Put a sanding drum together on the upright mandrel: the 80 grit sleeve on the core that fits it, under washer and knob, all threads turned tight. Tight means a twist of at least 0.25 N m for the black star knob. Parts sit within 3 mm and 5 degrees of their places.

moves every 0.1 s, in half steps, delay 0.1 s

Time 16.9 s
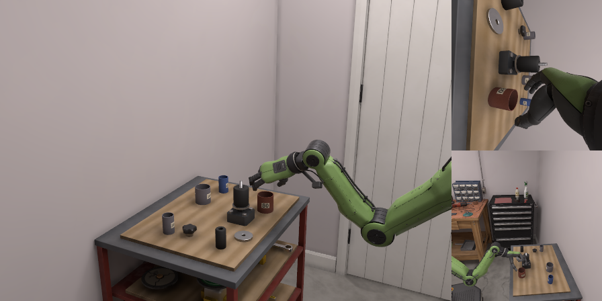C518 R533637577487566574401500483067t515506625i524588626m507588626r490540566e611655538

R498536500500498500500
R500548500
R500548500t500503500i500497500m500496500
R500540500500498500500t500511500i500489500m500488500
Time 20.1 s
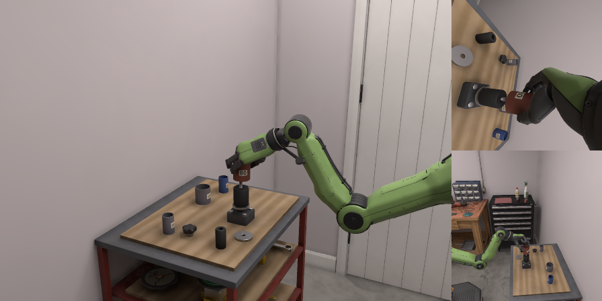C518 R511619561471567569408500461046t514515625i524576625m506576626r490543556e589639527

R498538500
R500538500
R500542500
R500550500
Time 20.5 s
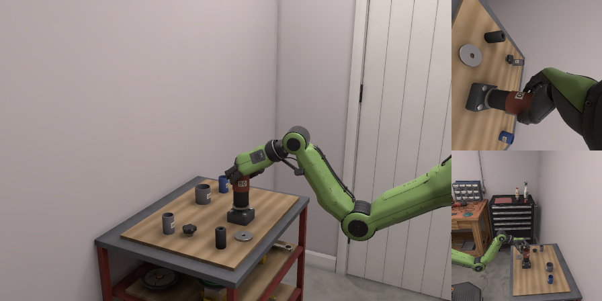C518 R511626561471567569408500461046t514515625i524576625m506576626r490543556e593645525

R500558500t500512498i500495499m500493498
R500550500t500504500i500498500m500498500
R500534498t500499500i500501500m500501500
R500516498t500498500i500502500m500502500
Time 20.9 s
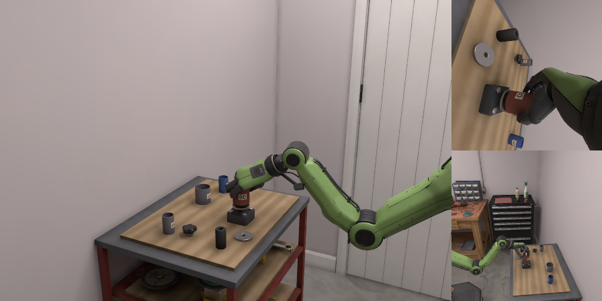C518 R511637561471567569408500461050t514513625i524577625m506577626r490543556e597650524

Rt500497500i500504500m500503500
Rt500497500i500504500m500504500
Rt501497500i500505500m500505500r500498504
Rt501499500r500499505
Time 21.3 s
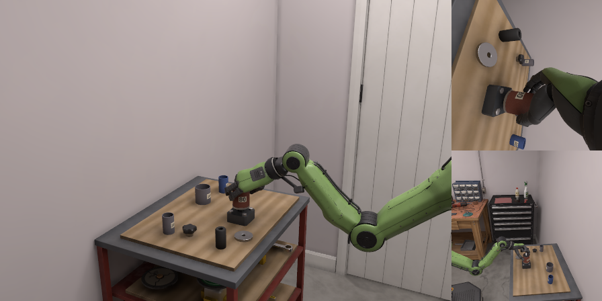C518 R511637561471567569408500461057t514510625i524581625m506581626r490543557e598651524

R501496496t501498500i500505500m500505500r500499505
R510486474498496500500t500497500i500504500r500499505
R517476451493494496500r500499504
R513480441474504490500r500499503
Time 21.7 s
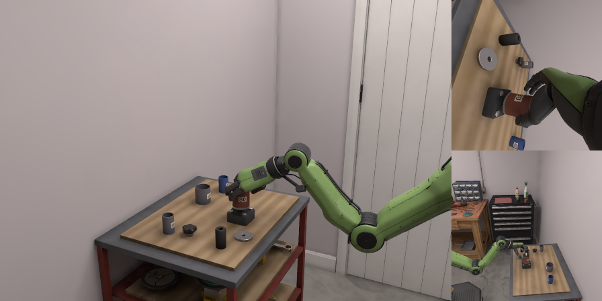C518 R513635555470569566409500459064t515507625i524586625m506586626r490541564e597651521

R502488443454518484500r500499502
R494500454447528482500
R492506461448536486500r500500501
R493508468451540491500
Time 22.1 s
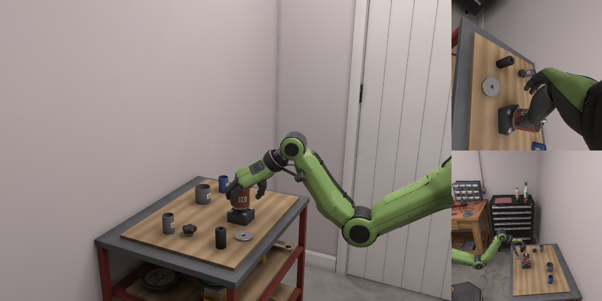C518 R514635544489590541403499477065t515507625i524586625m506586626r490540566e589643519

R494510470452544495500
R494514470455546498500
R494518470459544501500
R495518474469536503500
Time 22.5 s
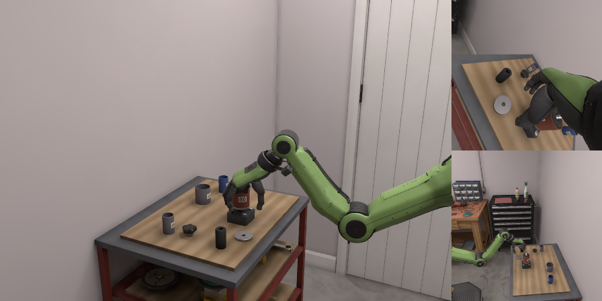C518 R513638537499599511401498510065t515506625i524586625m506586626r490540566e587641517

R499518479476526505500
hold
R501504496496504501500
hold
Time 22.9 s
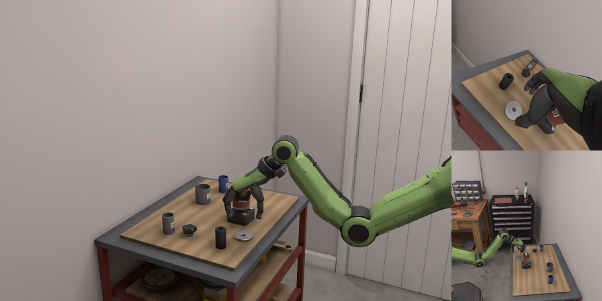C518 R513641534498600500403498522065t515506625i524586625m506586626r490540566e588643516

hold
Ri500501500
Rt501498500i499504501m500495498
Rt500492501i496510501m499480489
Rt500486499i493514499m499462469
Rt500485498i493513497m500466461
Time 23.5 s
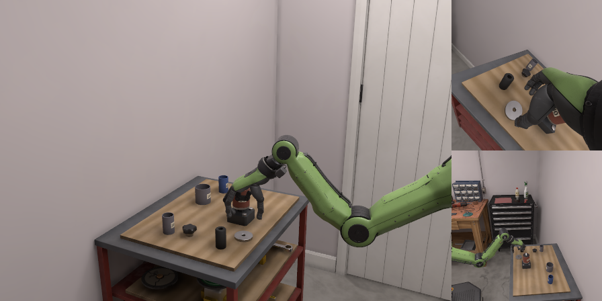C518 R513641533498600500403498522066t515498625i520597626m505562611r490540566e588643516

Ri495509498m501482464
hold
hold
Rm500500497
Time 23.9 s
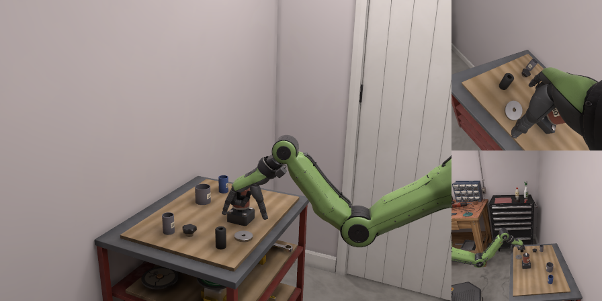C518 R513641533498600500403498522072t515488623i515606623m506544576r490540566e588643516

hold
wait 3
R500504500t500507501i500486502
R500512500t500511501i500482498
R500522500t500513500i500485495
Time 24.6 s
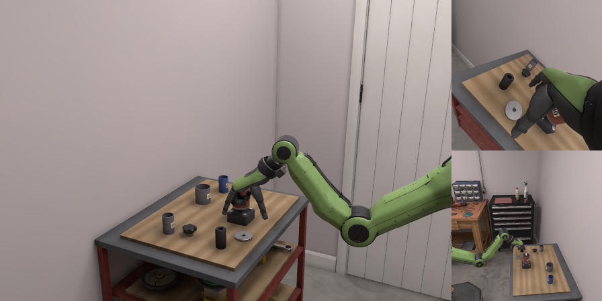C518 R513642533498600500403498522058t515495624i515592625m506544574r490540566e589643516

R500530500t500511497i500494495
R500536500t500508495i500497496
R500540500t500505493i500498497
R500542500t500503498i500499500
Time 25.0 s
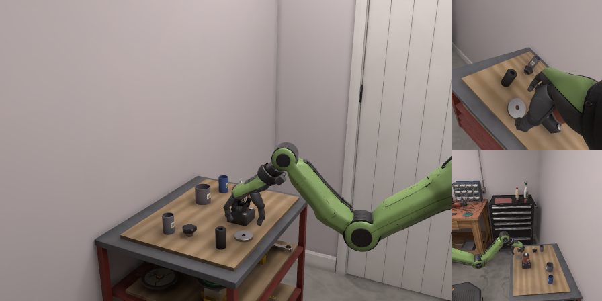C518 R512648533498600500403498522043t515507620i515585619m506544574r490540566e592647515

R500540500t500506501i500494499m500500498r500500498
R500538500t498501498i500500499m500499500r501500500
R500532500m500500501r500500501
R500524500t500498497m500500501r500500501
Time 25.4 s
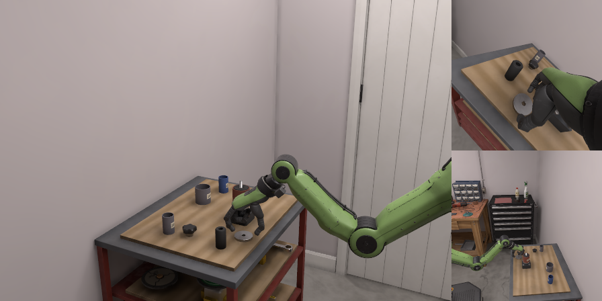C518 R512656533498600500403498522037t514511618i515582617m506543574r490540566e595651514

R500516502t501501496i500497494
R500512500t502509490i501490491
R500514500t501504499i500498500
R498510500t500503502i500498503m500500498r500500498
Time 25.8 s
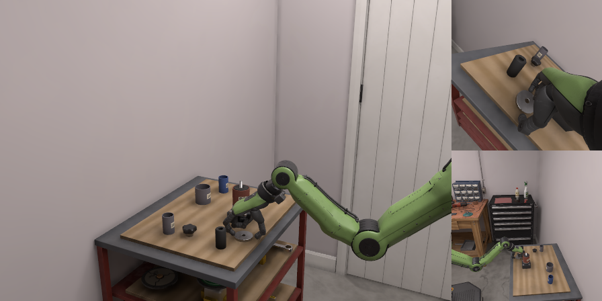C518 R512660534498600500403498522032t515515610i516579611m506544574r490540566e596652514

R500506500m500500497r500500497
Rt500503499i501494497m500500497r500500497
Rt501504498i501494496m500500497r500500497
Ri501494496m500500497
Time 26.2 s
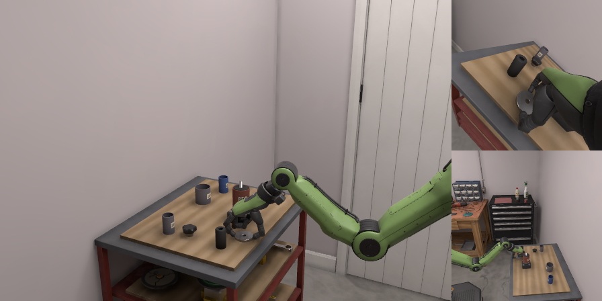C518 R512660534498600500403498522031t515515611i516578612m506544571r490540563e596652514

Rt500506499m500500497r500501498
Rt500507499i501494498m500500497r500501498
Rt500508499i500493498r500501498
Ri501493498m500501498r500501498
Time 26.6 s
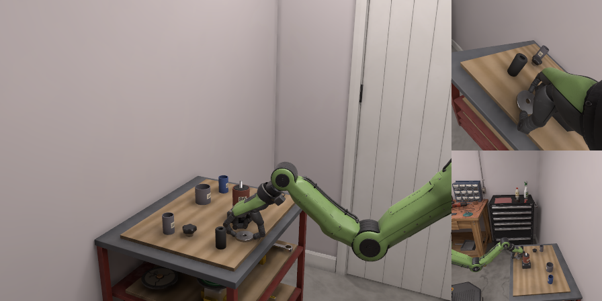C518 R512660534498600500403498522031t515515610i516577611m506544567r490541560e596652514

R498500500t500509499i501492498m500501498r500501498
R498496500t500510498i501491497r500501498
R500494500t500511498m500500498
R500490500
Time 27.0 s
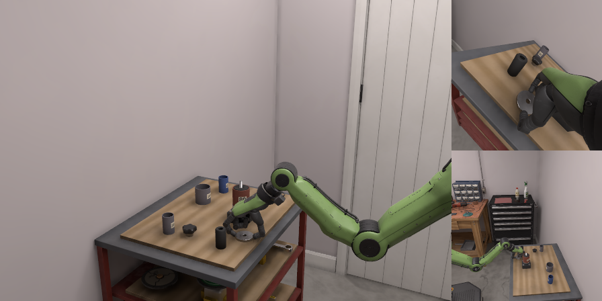C518 R512660534498600500403498522031t515515610i516577610m506545565r490543558e596652514

R500490500t501511498i502490497r500500499
R500486500
R500472502
R499454504500502500500t501510497i501491496m500500499r500501499
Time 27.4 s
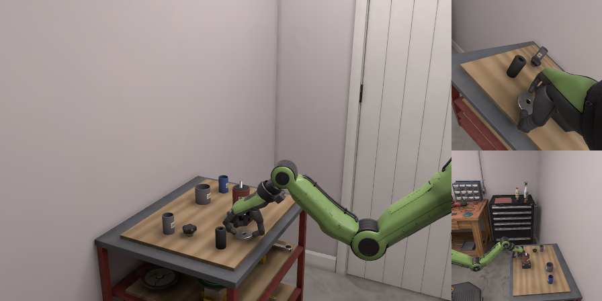C518 R512657534498600500403498522020t516522609i517570608m506545564r490543557e594650514

R499430512500504500500t500495498i499506500m500499510r500498509
R500414520500506500500
R500440516r500498507
R501480506500502500500
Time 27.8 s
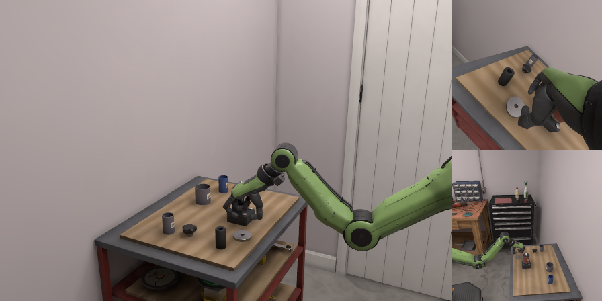C518 R512642537498600501403498525024t516520607i516574608m506543573r490540565e589643518

Rm500500501r500500501
R500500500t501499500i500502500
R500488500t499491507i499510509
R500470498t499490509i499508508
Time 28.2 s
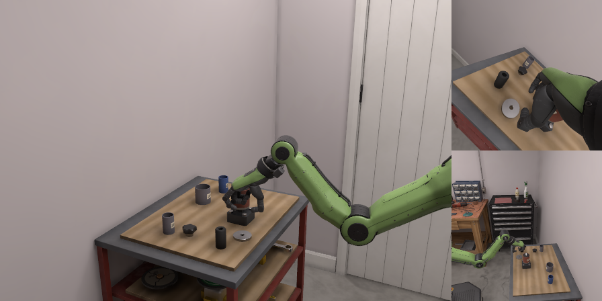C518 R512640537498600501403497526033t516515611i516581614m506543574r490540566e588642518

R498482491500498500500i499507506
R496510483500494500500t499497503
R495520485i500501501
R497512493500498500500t500499501
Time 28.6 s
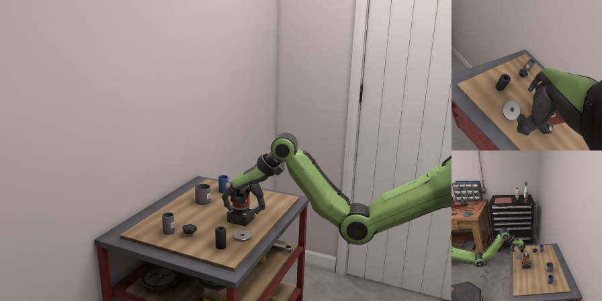C518 R512640534498600500403498523040t515509616i515585617m506543574r490540566e588642517

hold
hold
R500510500
R500524500
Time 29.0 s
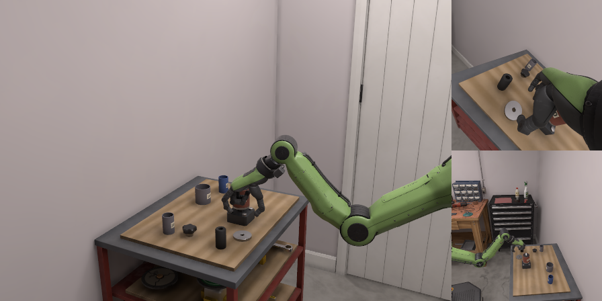C518 R512642534498600500403498523041t515509616i515585617m506543574r490540566e588642517

R500542500
R500554500
R500560500
R500558500
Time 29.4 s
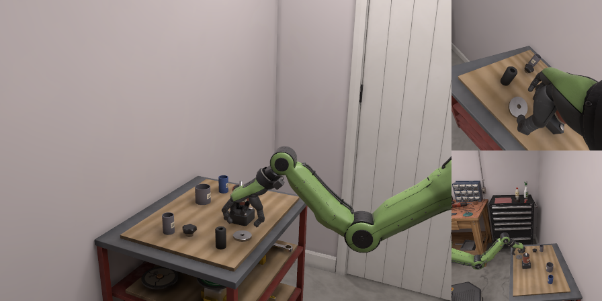C518 R511652534498600500403498523041t515509616i515585617m506543574r490540566e592648515

R500546500
R500532500t500503496i500496494
R500520500t501511490i501490491
R500514500t500505499i500497500
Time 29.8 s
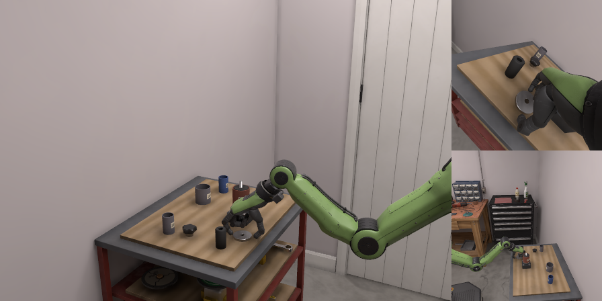C518 R512660534498600500403498523031t516515610i516578610m506543574r490540566e595651514

R498510500t500503501i500498502m500500498r500500498
R500506500i500498502m500500497r500500497
Rt500503499i501494497m500500497r500500497
Rt500504498m500500497r500500497
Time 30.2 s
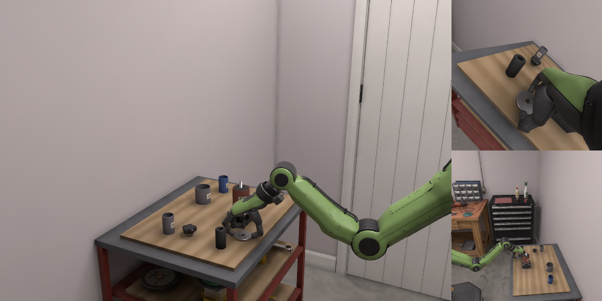C518 R511660534497600500403497523031t516516611i515579613m506543571r490540563e595651514

Ri501494497m500500497
Rt500506499m500500497r500501498
Rt500507500i501494498m500500497r500501498
Rt500508499i501493498r500501498
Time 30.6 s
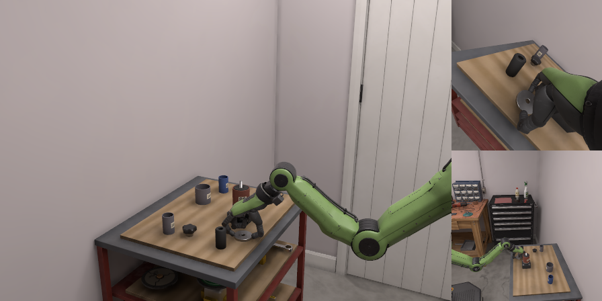C518 R512660534498600500403498523030t516515610i516577611m506544566r490542559e595652514

Rm500501498r500501498
R500502500t500509499i501492497m500501498r500501498
R500498500
R498494500t500511499i501491497m500500498r500500498
R498490500
R500488498
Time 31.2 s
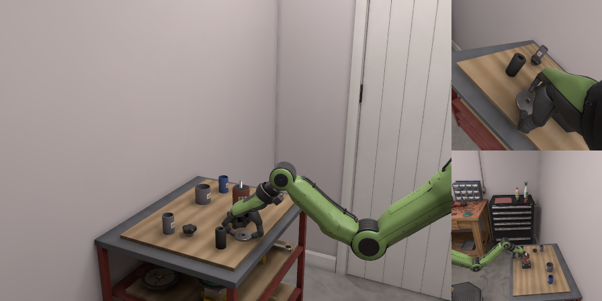C518 R511659534498600500403498523029t515517610i516577610m506544564r490542557e595651514

R500486498t501510498i502490497m500501499r500501499
R500472500
R499454504
R499428512500504500500
